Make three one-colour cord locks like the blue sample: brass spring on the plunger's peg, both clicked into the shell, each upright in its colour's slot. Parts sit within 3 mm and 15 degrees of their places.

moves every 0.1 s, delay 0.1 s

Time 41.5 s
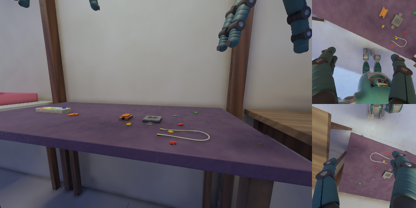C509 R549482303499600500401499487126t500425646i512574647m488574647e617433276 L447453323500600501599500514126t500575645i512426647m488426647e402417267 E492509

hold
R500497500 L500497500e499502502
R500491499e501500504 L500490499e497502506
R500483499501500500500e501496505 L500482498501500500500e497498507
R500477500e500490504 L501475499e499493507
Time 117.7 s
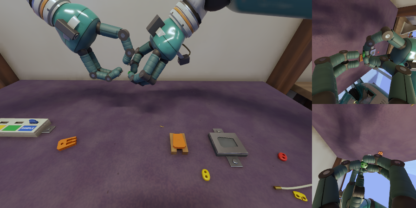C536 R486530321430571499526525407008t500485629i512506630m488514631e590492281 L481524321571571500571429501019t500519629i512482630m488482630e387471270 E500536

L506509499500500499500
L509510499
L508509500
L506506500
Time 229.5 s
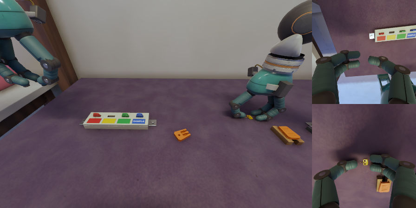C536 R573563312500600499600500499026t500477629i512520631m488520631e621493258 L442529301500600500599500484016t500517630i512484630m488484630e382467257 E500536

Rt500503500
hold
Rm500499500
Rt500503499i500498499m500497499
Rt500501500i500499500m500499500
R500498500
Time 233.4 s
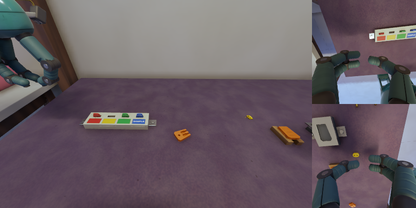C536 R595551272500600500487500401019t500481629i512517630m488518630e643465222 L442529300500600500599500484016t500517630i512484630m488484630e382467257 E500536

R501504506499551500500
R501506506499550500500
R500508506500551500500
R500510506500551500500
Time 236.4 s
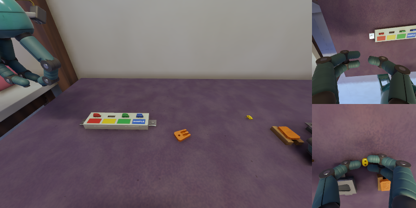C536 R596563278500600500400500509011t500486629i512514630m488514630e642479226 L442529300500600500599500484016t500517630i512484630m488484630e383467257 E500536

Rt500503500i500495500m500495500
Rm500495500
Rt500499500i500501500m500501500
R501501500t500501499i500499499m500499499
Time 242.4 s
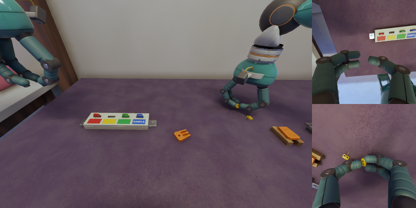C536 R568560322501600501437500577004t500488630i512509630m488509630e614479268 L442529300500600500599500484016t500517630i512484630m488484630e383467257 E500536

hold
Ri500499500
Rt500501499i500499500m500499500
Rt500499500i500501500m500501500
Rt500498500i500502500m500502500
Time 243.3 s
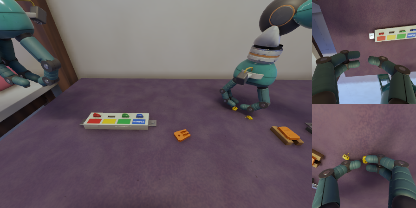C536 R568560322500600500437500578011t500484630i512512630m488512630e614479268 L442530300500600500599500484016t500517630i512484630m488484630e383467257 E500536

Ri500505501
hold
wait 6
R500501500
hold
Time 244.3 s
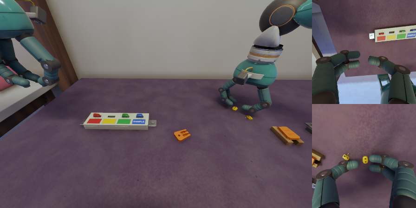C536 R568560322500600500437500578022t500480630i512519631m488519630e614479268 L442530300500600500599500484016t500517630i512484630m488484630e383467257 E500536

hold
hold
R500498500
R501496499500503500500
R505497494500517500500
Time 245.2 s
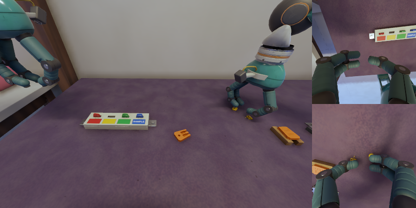C536 R571560318500600500473500596022t500480630i512519631m488519630e618479265 L442530300500600500599500484016t500517630i512484630m488484630e383467257 E500536

R509507486500538500500e510499490
R505506491500524500500
R502505497
R500503500
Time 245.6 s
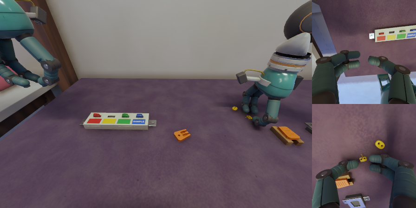C536 R575562312500600500524500597022t500480630i512519631m488519630e622479261 L442530300500600500599500484016t500517630i512484630m488484630e382467257 E500536

hold
hold
Rt500505500i500496500m500496501
R500501500t500506500i500495500
Ri500495500m500495500
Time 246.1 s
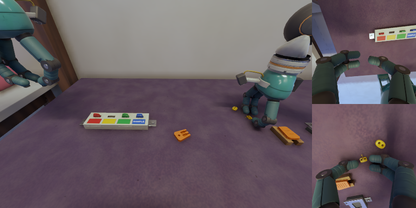C536 R575563312500600500525500597021t500480630i512518631m488518630e622479261 L442529300500600500599500484016t500517630i512484630m488484630e383467257 E500536

R501501499t500504500i500495500m500495500
Ri500495500m500495500
Rt500503500m500496500
R500500500t500499499i500499499m500500499
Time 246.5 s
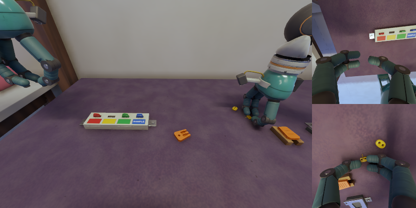C536 R575563312500600500525500597010t500486630i512513631m488512631e623479260 L442529300500600500599500484016t500517630i512484630m488484630e383467257 E500536

Rt500501498i500498498m500500499
R500501500i500497498m500500499
Rt500503499i500497499m500498500
Rt500503499
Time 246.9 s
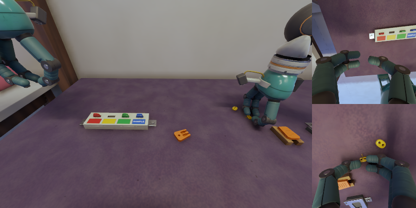C536 R575563312500600500525500597009t500486629i512512630m488511630e622479260 L442530300500600500599500484016t500517630i512484630m488484630e383467257 E500536

Rm500498500
Ri500496499
Rt500503498
hold
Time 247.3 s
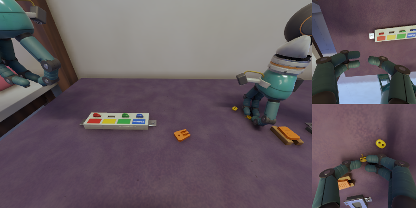C536 R575563312500600500525500597008t500486629i512513631m488509630e622479260 L442529301500600500599500484016t500517630i512484630m488484630e383467257 E500536

R500500500500502500500
R500499500502511500500
R501499501504521500500
R501499503503526500500
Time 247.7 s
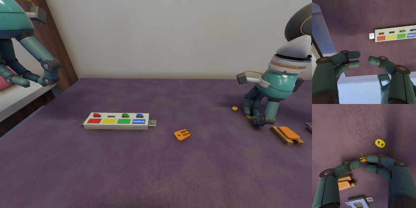C536 R575563312500600501532499595008t500486629i512513631m488509630e623479260 L442530301500600500599500484016t500517630i512484630m488484630e383467257 E500536

R499499504501526500500
R497499506500526500500
R496499507500526500500t500503499i500495497m500499500
R495499508500527500500
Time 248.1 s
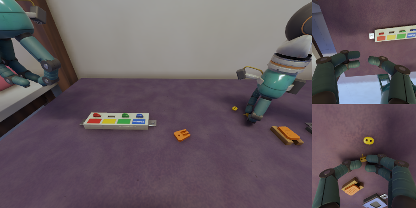C536 R575563314501600504565497576008t500486629i512513631m488509630e623480260 L442529301500600500599500484016t500517630i512484630m488484630e382467257 E500536

R494500508500525500500
R495501505500516500500
hold
R500500500
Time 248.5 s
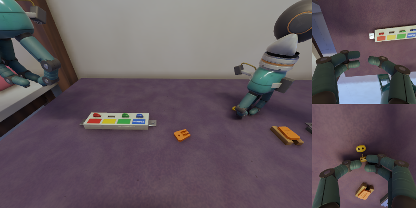C536 R573562317502600504586497550007t500486630i512513631m488508630e620482263 L442529301500600500599500484016t500517630i512484630m488484630e383467257 E500536

hold
R500500500
R500500501500499500500
R499500501
R498500502500499500500
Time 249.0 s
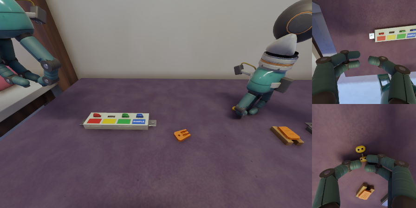C536 R573562317502600504586496550007t500486630i512513631m488508630e620482263 L442529300500600500599500484016t500517630i512484630m488484630e383467257 E500536

R498500502
R497500503
R497500503
R498500503
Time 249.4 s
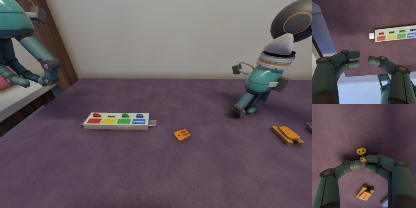C536 R572562318502600504586497551007t500486630i512513631m488508630e619482264 L442529300500600500599500484016t500517630i512484630m488484630e383467257 E500536

R498500503
R498500502
R498500502
R498500503
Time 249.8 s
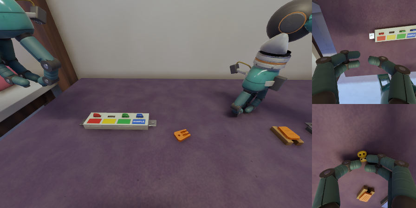C536 R571562319502600504586497551007t500486630i512513631m488508630e618482264 L442529300500600500599500484016t500517630i512484630m488484630e383467257 E500536

R498500503
R498500502
R498501502
R498501503
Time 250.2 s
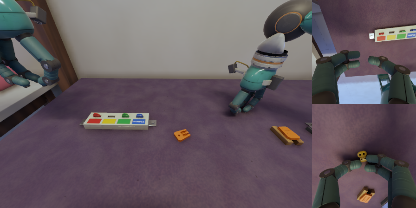C536 R570562320502600504586497551007t500486630i512513631m488508630e617483265 L442529300500600500599500484016t500517630i512484630m488484630e383467257 E500536

R498500503
R498500502
R498500502
hold
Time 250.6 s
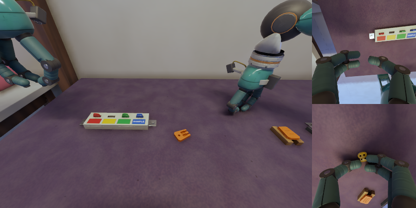C536 R569563321502600504586496551007t500486630i512513631m488508630e616483266 L442529300500600500599500484016t500517630i512484630m488484630e383467257 E500536

hold
hold
Rt500502500i500497499
Rt500499500i500499500
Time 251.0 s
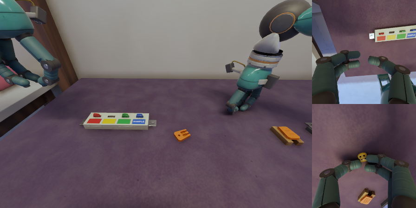C536 R569563321502600504586496551007t500486630i512513631m488508630e615483266 L442529300500600500599500484016t500517630i512484630m488484630e383467257 E500536

Rt500498500i500502500m500502500
Rt500497500i500503500m500503500
Rt500494500i500507500m500509501
Rt500492500i500509500m500512501
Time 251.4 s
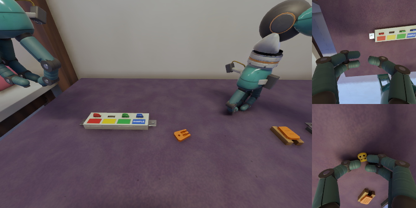C536 R569563321502600504586496551011t500484630i512514631m488510630e615483266 L442529300500600500599500484016t500517630i512484630m488484630e383467257 E500536

hold
Rm500507500
hold
Ri500500499
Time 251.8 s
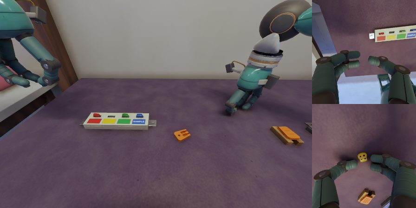C536 R569563321502600504586496551028t500477630i512522631m488521630e615483266 L442529300500600500599500484016t500517630i512484630m488484630e383467257 E500536

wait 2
R499499500
R499497500
R500495500
R501493500
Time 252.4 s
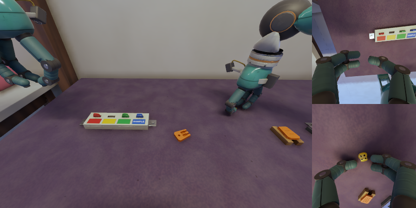C536 R568562321502600504586496551028t500476630i512522630m488522630e615483266 L442529300500600500599500484016t500517630i512484630m488484630e383467257 E500536

R500494500500511500500
R499496501500531499500
R499498501500545499500
R499499501500550499500
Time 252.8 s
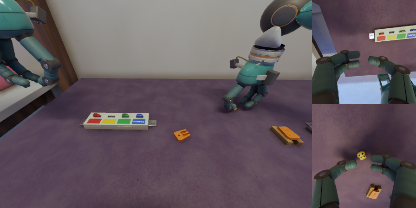C536 R568560322504600503597496524028t500476630i512522630m488522630e615482267 L442529300500600500599500484016t500517630i512484630m488484630e382467257 E500536

R499500501500551499500
R499500501500551499500
R499500501500550500500
R500500501500550499500
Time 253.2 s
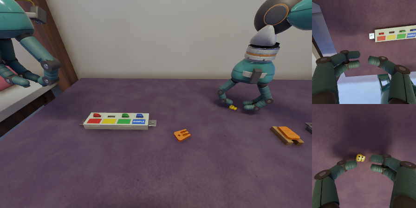C536 R568559322506600500587495452028t500476630i512522630m488522630e613484268 L442529300500600500599500484016t500517630i512484630m488484630e383467257 E500536

R499500501500550499500
R499500501501550499500
R499500501501551499500
R499500501501551499500
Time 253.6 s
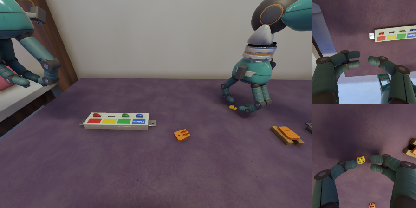C536 R568559322505600497531495405028t500476630i512522630m488522630e612487268 L442529300500600500599500484016t500517630i512484630m488484630e383467257 E500536

R500500501500550499500e499501501
R500500501500550499500
R499500501501550499500
R499501501501551499500
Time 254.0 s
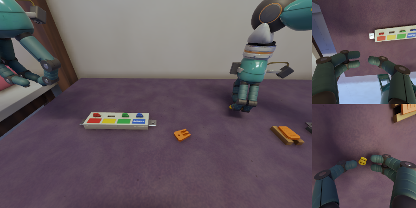C536 R568559323503600494459496409028t500476630i512522630m488522630e611487269 L442529301500600500599500484016t500517630i512484630m488484630e382467257 E500536

R500501501501551499500
R500500501501550499500
R499500500501550499500
R499500501501550499500
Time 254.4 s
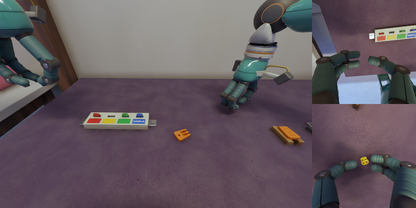C536 R567559323500600495408498462028t500476630i512522630m488522630e612490267 L442529301500600500599500484016t500517630i512484630m488484630e382467257 E500536

R499501501501550499500
R499501501502551498500
R499501500501542498500
R500501500501526499500
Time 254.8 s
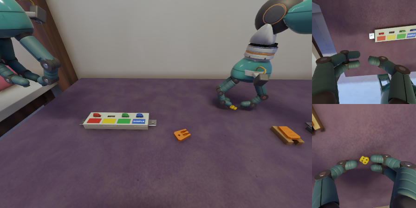C536 R567560323500600498406500534028t500476630i512522630m488522630e612492266 L442529300500600500599500484016t500517630i512484630m488484630e382467257 E500536

R501501500501515500500
R501500500500511500500
R500500500500511500500
R499501500500511500500
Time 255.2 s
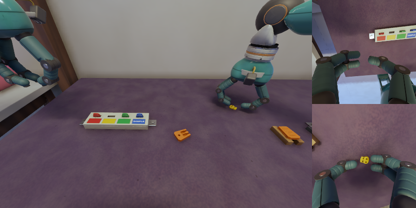C536 R567560324499600499417500555028t500476630i512522630m488522630e612493266 L442529300500600500599500484016t500517630i512484630m488484630e382467257 E500536

R497500501501510500500e495516496
R498500501501510500500e487539490
R500501499500511500500e480549486
R503504498500509499500e483537489
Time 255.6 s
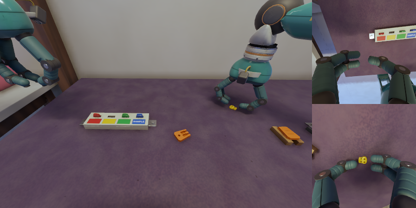C536 R566560324499600500426499568028t500476630i512522630m488522630e610501263 L442530300500600500599500484016t500517630i512484630m488484630e383467257 E500536

R502505500500505499500e491517495
R501507500e496506498
R500506500
R499504500
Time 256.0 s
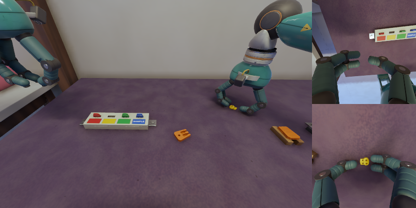C536 R567562324500600500431500572028t500476630i512522630m488522630e605511260 L442529301500600500599500484016t500517630i512484630m488484630e383467257 E500536

hold
hold
R500499499506498505500t500505500i500496500m500496500
R501498498511497510500t500506500i500495500m500495500
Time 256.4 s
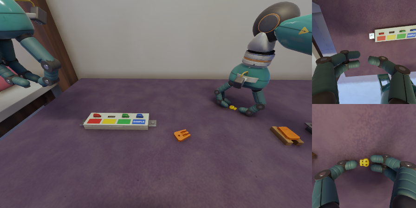C536 R567563324499600501431499572028t500477630i512522630m488522630e605512260 L442530301500600500599500484016t500517630i512484630m488484630e383467257 E500536

R502499498508499508500
Rt500503500i500495500m500495500
Rt500502500i500495500m500495500
Rt500502500i500495500m500495500
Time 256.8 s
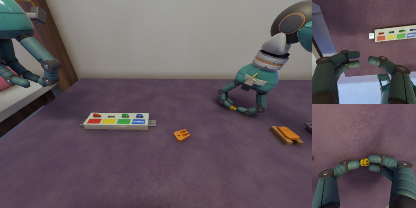C536 R567563323490599510430486570017t500483629i512516630m488516630e610514254 L442530301500600500599500484016t500517630i512484630m488484630e382467257 E500536

R500500501499500499500t500503500i500495500m500495500
Rt500503500i500495500m500495500
R500501500498499498500t500499500i500495500m500495500
Rt500500499i500499500m500499500
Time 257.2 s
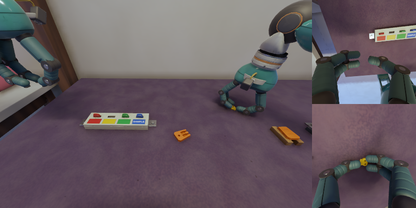C536 R567563324491599509430487570010t500485630i512511631m488512631e609514255 L442530301500600500599500484016t500517630i512484630m488484630e383467257 E500536

R500501500498500498500t500505497i500496497m500497497
R500501500498500498500t500511494i500493495m500494495
R499500500498500498500t500514493i500490494m500490494
Ri500490494
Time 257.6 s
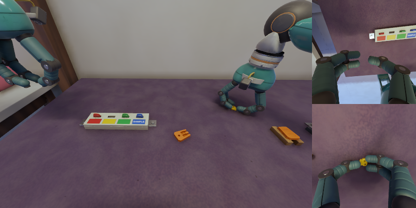C536 R567563323494600506429492570010t500485629i512511631m488511630e608513256 L442530301500600500599500484016t500517630i512484630m488484630e383467257 E500536

R500501500498500498500t500514492i500489494m500489495
R500501500498500498500m500489494
R499501500498500498500
hold
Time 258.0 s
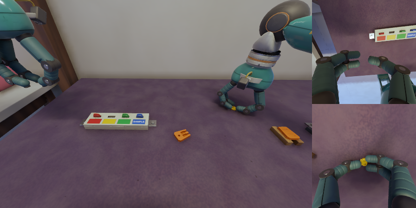C536 R567563323497600503429496570008t500486629i512511631m488511630e607512258 L442530301500600500599500484016t500517630i512484630m488484630e383467257 E500536

R500501500499500499500
hold
hold
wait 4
R500501500500481501500t500511493i500490494m500490495
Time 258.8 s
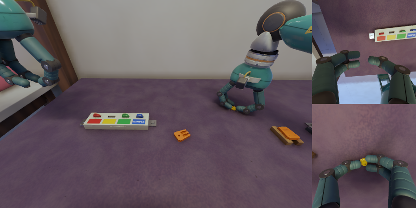C536 R567563323498600502429498570008t500486629i512511631m488511630e606512259 L442530300500600500599500484016t500517630i512484630m488484630e383467257 E500536

R500500500500461501500t500510494i500491495m500492496
R500500501500452500500t500508495i500492496m500493496
R500500501501452500500t500507496i500493496m500494497
R500500501501452501500
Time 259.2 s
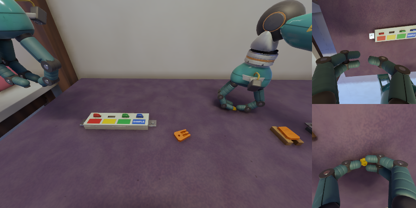C536 R567563323498600500405498532008t500486629i512511631m488511631e608509260 L442530300500600500599500484016t500517630i512484630m488484630e383467257 E500536

R500500500500453501500t500506497i500494497
R500500500500453500500m500495498
R500500500500452500500
R500500500500452500500t500505497i500495497
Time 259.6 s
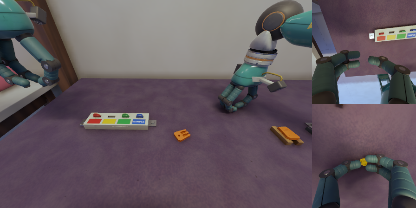C536 R567563323498600499407497464008t500485630i512511631m488511631e609504262 L442530300500600500599500484016t500517630i512484630m488484630e383467257 E500536

R500500501500456500500m500496498
R500500500500472500500
hold
hold
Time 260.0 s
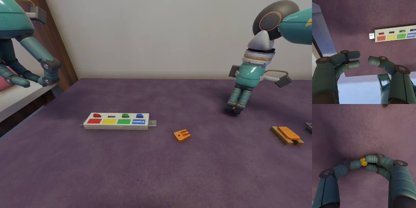C536 R567563323499600497443497418008t500485630i512511631m488511631e610501264 L442530301500600500599500484016t500517630i512484630m488484630e383467257 E500536

hold
Rt500504498i500496498
Rt500502499i500498499m500498499
Rt500499500i500501500m500501500
Rt500498500i500502500m500502500
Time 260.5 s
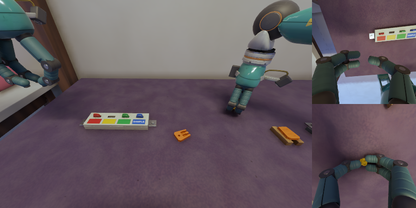C536 R567563323499600497444497417008t500485630i512510631m488511631e610501264 L442530300500600500599500484016t500517630i512484630m488484630e383467257 E500536

Rt500496500i500504500m500504500
Rt500493500i500509500m500509500
Rt500495500
Rt500498500i500505500m500505500
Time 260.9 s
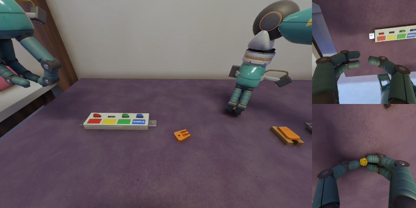C536 R567563323499600497444497417016t500482630i512514631m488514631e610501264 L442530300500600500599500484016t500517630i512484630m488484630e383467257 E500536

Ri500502500
hold
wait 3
R500498500
R500496500500501500500
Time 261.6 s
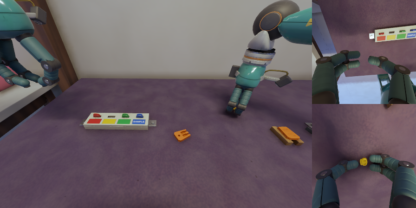C536 R567563323499600497444497417023t500479630i512519631m488519631e610501264 L442530300500600500599500484016t500517630i512484630m488484630e383467257 E500536

R500495500500514500500
R499497499500532500500
R499499498500542499500
R499500498500544499500e497511496
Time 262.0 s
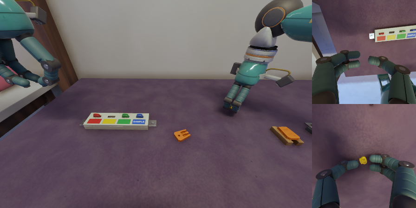C536 R567561323498600498422498438023t500479630i512519631m488519631e610501263 L442530300500600500599500484016t500517630i512484630m488484630e383467257 E500536

R499501498500544499500
R500502498500544499500
R500502498500544499500
R499503498500543499500
